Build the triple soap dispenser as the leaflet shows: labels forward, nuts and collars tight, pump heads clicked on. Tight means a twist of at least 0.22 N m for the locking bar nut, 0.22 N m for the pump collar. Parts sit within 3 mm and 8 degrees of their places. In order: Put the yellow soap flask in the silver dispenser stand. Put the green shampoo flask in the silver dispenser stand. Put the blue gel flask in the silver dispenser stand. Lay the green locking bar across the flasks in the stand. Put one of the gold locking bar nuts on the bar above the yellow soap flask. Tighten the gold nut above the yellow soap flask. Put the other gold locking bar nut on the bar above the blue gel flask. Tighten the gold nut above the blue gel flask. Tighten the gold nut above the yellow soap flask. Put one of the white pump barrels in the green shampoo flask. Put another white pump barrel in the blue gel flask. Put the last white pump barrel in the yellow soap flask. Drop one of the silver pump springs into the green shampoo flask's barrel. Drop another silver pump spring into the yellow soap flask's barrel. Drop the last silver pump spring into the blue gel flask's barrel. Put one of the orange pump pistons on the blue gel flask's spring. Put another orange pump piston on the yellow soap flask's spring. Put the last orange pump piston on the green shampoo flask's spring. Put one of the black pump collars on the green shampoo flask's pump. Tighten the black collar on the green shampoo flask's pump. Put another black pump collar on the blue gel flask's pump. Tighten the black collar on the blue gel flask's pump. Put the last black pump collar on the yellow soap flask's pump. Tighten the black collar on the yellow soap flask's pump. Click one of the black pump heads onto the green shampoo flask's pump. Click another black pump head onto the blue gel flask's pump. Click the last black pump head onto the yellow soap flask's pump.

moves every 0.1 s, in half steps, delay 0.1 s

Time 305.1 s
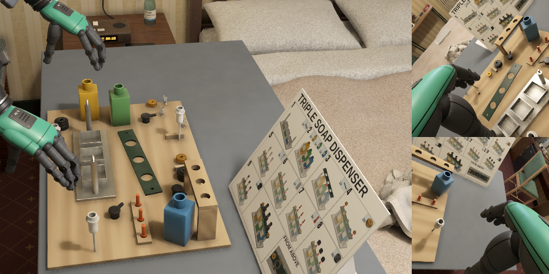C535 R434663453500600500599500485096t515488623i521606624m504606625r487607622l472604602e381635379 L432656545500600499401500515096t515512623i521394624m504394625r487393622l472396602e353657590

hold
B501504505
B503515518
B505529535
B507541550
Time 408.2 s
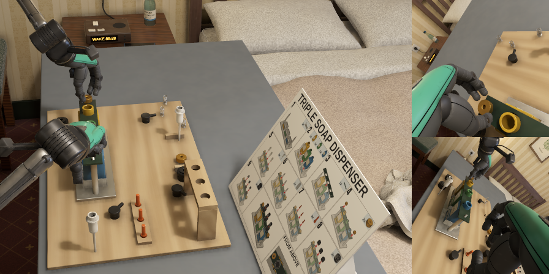C535 R447676476507596528497473596021t516521606i517572607m506543575r490540566l478539559e386673398 L433692570502600499467500406028t515475625i524432625m506432625r490460566l479460559e370625611

L498504499501394503500e538482423
L500502500501396503500e532490433
L500506500501414503500
L499510502499436502500t500496500i500502500m500503500e516502468
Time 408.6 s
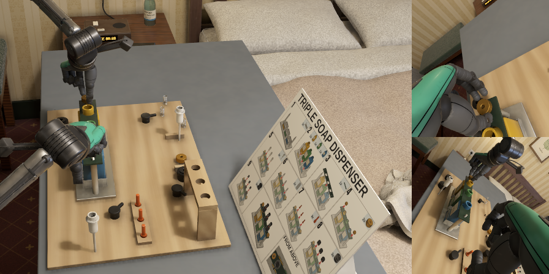C535 R447676476507596528497473596021t516521606i517572607m506543575r490540566l478539559e386673398 L433693570501600501543501409028t515475625i524432625m506432625r490460566l479460559e379623596

L499508502500466500500t500494500i500505500m500505500e505494478
L500498500500488500500t500494500m500505500e501494489
Lt500497500i500505500m500505500
Lt500500499i500505500m500500499
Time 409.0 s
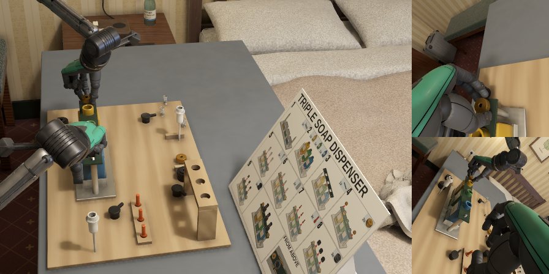C535 R447676476507596528497473596021t516521606i517572607m506543575r490540566l478539559e386673398 L433694571500600501568501426020t515471625i524436625m506435626r490460566l479460559e381623592

Li500505500m500500499
hold
Lt501492498i499501499m500504499
Lt501487497i498503498m500506498r500500497l500500498
Lt501489498m500505499
L500500500500504500500t501489498i499505499m500506499r500500497l501500497
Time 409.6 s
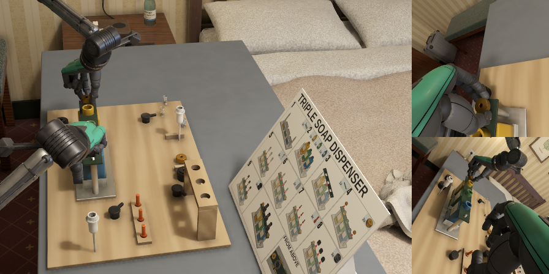C535 R447676476507596528497473596021t516521606i517572607m506543575r490540566l478539559e386672398 L433694571500600501568501426017t515470624i524439625m506436625r490460565l479460559e381623592

L498500499500524500500m500506498r500500497
L498500499499548497500t500489497l501499498
L498500499499576497500i499506498m500507498r500500497l500500498
L499500497500594500500t499487497m500506498l500500498e463472528
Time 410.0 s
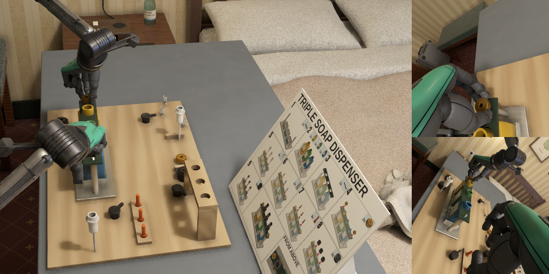C535 R447676476507596528497473596021t516521606i517572607m506543575r490540566l478539559e386672398 L433694570500600501554501416016t516470625i524439626m506436625r491460561l479460556e379621593

L499498497500604500500t499486496i499506498m500507498r499500497l500500498
L498500499500606500500t499485496i499507498m500507497l500499498e453492561
L498500499499606497500r500499498l500499498e450512580
L497500501499606497500e449538595
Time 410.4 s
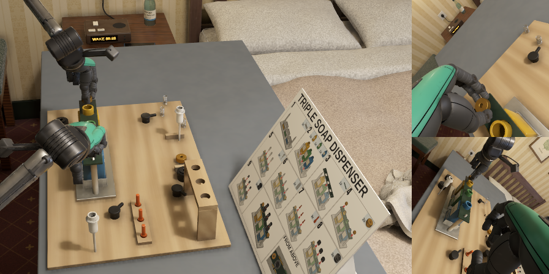C535 R447676476507596528497472596021t516521606i517572607m506543575r490540566l478539559e386673398 L433694570500600500484500401016t516469625i524439625m507437625r490460558l479460553e371618602

L497498501498606499500
L499500502500606500500t498485495r499499499l500499499
L499498502499606497500
L498498504499604497500e426550570
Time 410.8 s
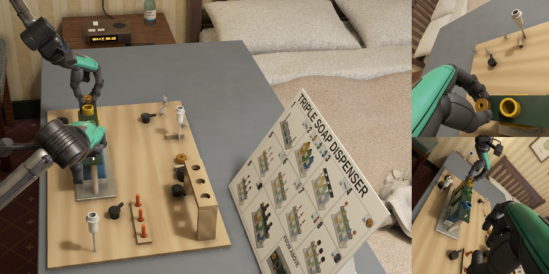C535 R447676476507596528497472596021t516521606i517572607m506543575r490540566l478539559e386673398 L433694569500600499419499441016t516470625i524440625m507437625r490459557l479459552e359625620

L498500504499602497500r500498499
L500498504498602499500
L500498504498598499500
L502498505496594498500
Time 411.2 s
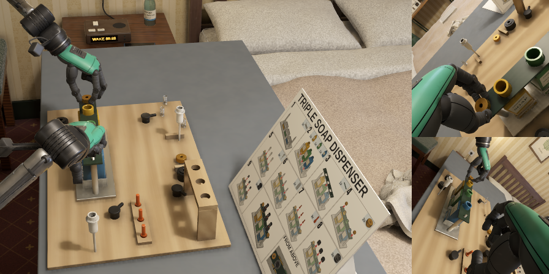C535 R447676476508596528497472596021t516521606i517572607m506543575r490540566l478539559e386673398 L432694569499600500401499513016t516469624i524440626m507436625r490457556l478458551e346636632

L504498506496584498500
L504498506496570498500
L504498506498546499500
L504498505498520499500
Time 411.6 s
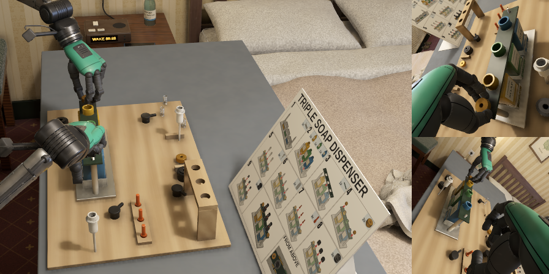C535 R446676476508596528497473596021t516521606i517572607m506543575r490540566l478539559e386673398 L432694569499600499426500568016t516469624i524439626m507437625r490457556l478458551e346644635

Lt497486495
hold
L500500500500500500500
hold
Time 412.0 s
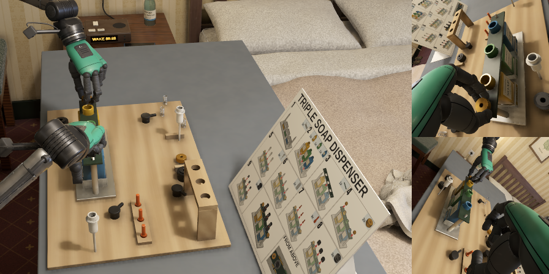C535 R446676476508596528497473596021t516521606i517572607m506543575r490540566l478539559e386673398 L432694569500600499433501574016t516469624i524439626m507437625r490457556l478458551e346645635

hold
hold
hold
L500500500500500500500
hold
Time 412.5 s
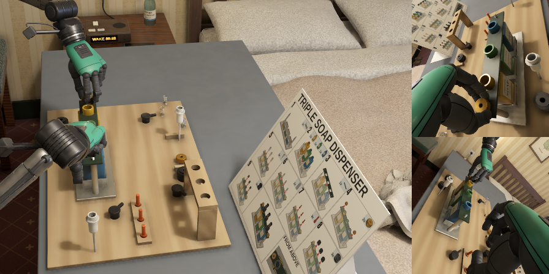C535 R447676476507596528497473596021t516521606i517572607m506543575r490540566l478539559e386673398 L432694569500600499433501575016t515470624i524440625m507436625r490457556l478458551e346645635

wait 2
Lt499491498i499503499m499505498
Lt500498500i500501500m500501500
Lt500501500i500499500m500499500
Lt500501500i500499500m501498500
Lt500502500i500498500m500498500
Lt500502500i500497500m500497500
Lt500504500i500496500m500497500
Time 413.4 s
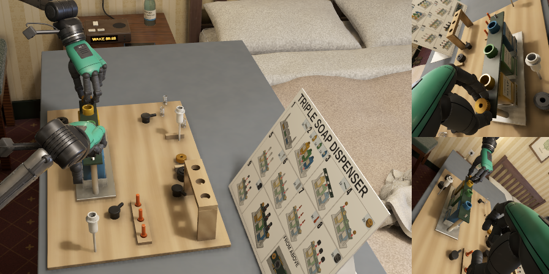C535 R447676476507596528497473596021t516521606i517572607m506543575r490540566l478539559e386673398 L432694569500600499433501575021t515473625i524438626m507434625r490457556l478458551e346645635

Lt500502500i500495500r500501502l500501501
Li500496500r500502504l501502503
Lr500503505l501503504
L500498500499492502500r500501506l501501505
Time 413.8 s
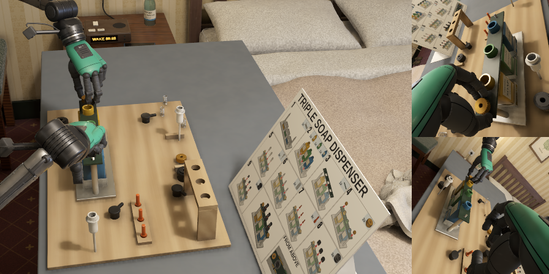C535 R447676476507596528497473596021t516521606i517572607m506543575r490540566l478539559e386673398 L432694569500600499433501575028t515475625i524433626m507431625r490459559l478460553e346645635

L503492504499470502500i500499500
L504488505500446500500r500500502l500500503
L504490502500426500500r500500502
L501494498500414500500l500500502e499462488
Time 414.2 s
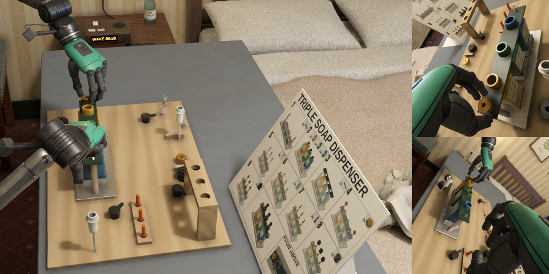C535 R447676476507596528497473596021t516521606i517572607m506543575r490540566l478539559e386673398 L432693570500600499416500554028t515475625i524432626m507431625r490460564l479461558e345644635

L501496498500406500500m499500500r500500502
L501496498500400500500
L503498499502396501500e554446456
L503498499502396501500
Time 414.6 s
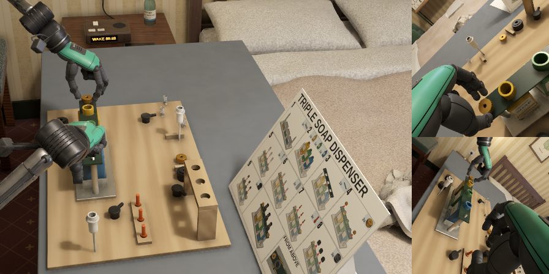C535 R447676476507596528497473596021t516521606i517572607m506543575r490540566l478539559e386672398 L432692570500600498401500487028t515475625i524432626m506431625r490460566l479461559e347636632

L503500499502394501500e573444428
L501502498501394503500
L500500500503392504500
L500500500503392504500e570482421
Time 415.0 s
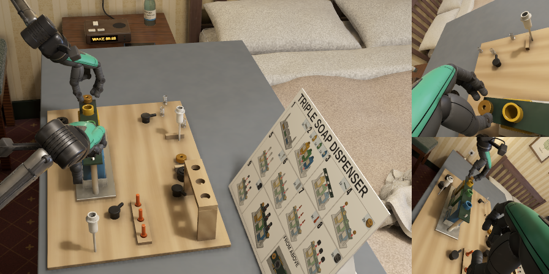C535 R447676476507596527497473596021t516521606i517572607m506543575r490540566l478539559e386673398 L433692570502600498438500422028t515475625i524432626m506431625r490460566l479461559e362625619

L500500500503394504500
L499500502501394503500e555502432
L497502501501394503500e544496433
L498504499501396503500e536496435
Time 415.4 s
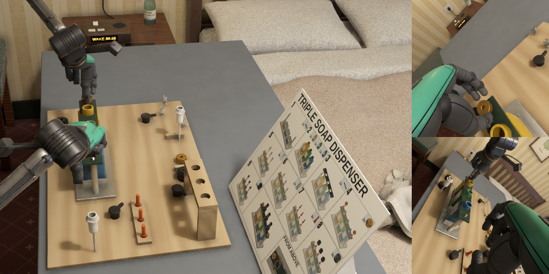C535 R447676476507596527497473596021t516521606i517572607m506543575r490540566l478539559e386673398 L433692571502600500512500401028t515475625i524432626m506431625r490460566l479461559e375624604

L500506500501410503500e527498447
L500510500499430502500t500498500i500502500m500502500
L500506500500460500500t500494500i500506500m500505500
L499504502500484500500m500505500
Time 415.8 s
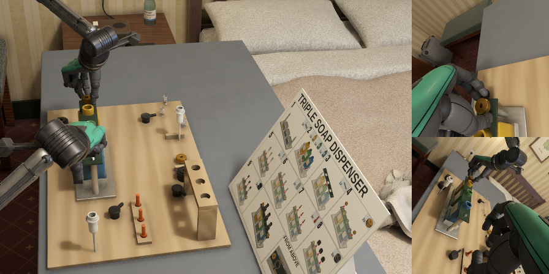C535 R447676476508596528497473596021t516521606i517572607m506543575r490540566l478539559e386672398 L433694570500600501566501425026t515474625i524433626m506432626r490460566l479461559e381623593

Lt500495500i500506500m500505500
Lt500500499i500506500m500500499
Li500506499
Lt500497499i500502499m500503499
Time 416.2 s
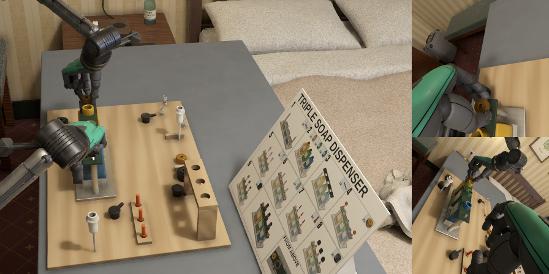C535 R447676476507596528497473596021t516521606i517572607m506543575r490540566l478539559e386672398 L433694571500600501568501427018t515471624i524440626m506435626r490460566l479461559e381624593

Lt501491499i499502499m500506499r500500499l500500499
L498498499500502500500t501487497i499504498m500507498r500500497l501500497
L499500497500520500500
L499500497500544500500t501489497r500500497l501499497e487484504
L498498499498570499500t500489497i498505499m500507498r500500497
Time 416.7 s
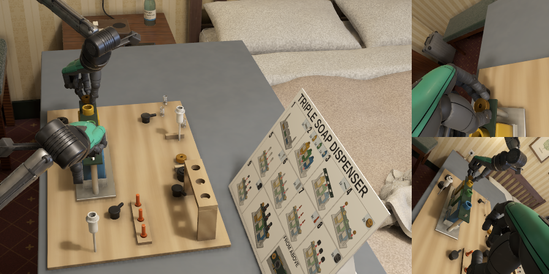C535 R447676476507596528497473596021t516521606i517572607m506543575r490540566l478539559e386672398 L433694571500600501564501423015t516469624i524441625m506436625r490460563l479461557e381624593

L498498499498592499500t499489497l500500498
L498498499500604500500t498487496i499505498m500508497r500500497l500500498e458474539
L498498499501606498500t498486496i499506498l500500498
L496500498501606498500i499505498r500499497l500499498e450502571
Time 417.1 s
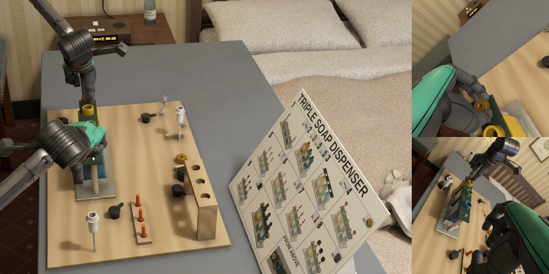C535 R447676476507596528497473596021t516521606i517572607m506543575r490540566l478539559e386673398 L434694570500600500507500400015t517469624i524442625m506436625r490460560l479460554e375619599

L496498500498606499500t497486496l500499498
L496498503498606499500
L496498503499606497500r500499499l500499499e434552594
L496498503499606497500
